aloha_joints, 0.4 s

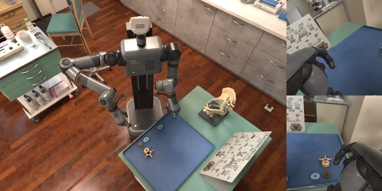R joints 44 96 -51 141 71 -38 69, 483 -146 225, -12 45 -89, 99 15 -6, 28, tips 17 16 108, 27 77 109, 6 43 74, -13 40 67. L joints 1 5 -29 138 -21 -103 47, 452 145 181, 12 -16 -98, -91 -41 -5, 32, tips 17 -13 110, 27 -79 111, 6 -44 75, -13 -40 67. Torso joints 663. Base. Camera 1100 -79 1389, -57 4 -82, 11 99 -3
[0.013, 0.086, -0.507, 2.416, -0.374, -1.799, 0.818, 0.33, 0.017, -0.013, 0.110, 0.027, -0.079, 0.111, 0.006, -0.044, 0.075, -0.013, -0.040, 0.067, 0.771, 1.675, -0.893, 2.457, 1.248, -0.665, 1.211, 0.29, 0.017, 0.016, 0.108, 0.027, 0.077, 0.109, 0.006, 0.043, 0.074, -0.013, 0.040, 0.067, 0.663, 0.000, 0.000, 0.000]

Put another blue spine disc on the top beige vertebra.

[0.045, 0.242, -0.529, 2.376, -0.040, -1.680, 0.677, 0.33, 0.017, -0.013, 0.110, 0.027, -0.079, 0.111, 0.006, -0.043, 0.075, -0.013, -0.041, 0.067, 0.771, 1.677, -0.893, 2.458, 1.248, -0.664, 1.211, 0.29, 0.017, 0.016, 0.107, 0.027, 0.077, 0.109, 0.006, 0.043, 0.074, -0.013, 0.040, 0.067, 0.663, 0.000, 0.000, 0.000]
